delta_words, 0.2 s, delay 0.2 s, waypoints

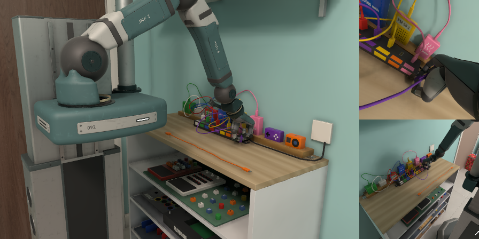R 239 367 1130, -5 99 10, 89 0 46, 2, tips 18 34 106, 19 57 107, 6 44 66. Base. Camera 376, 0 24 97, 100 -1 0

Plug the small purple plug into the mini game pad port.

R up 10 near 1 tipaway 0 close 2t501512495i502489494m500501497 B500500500
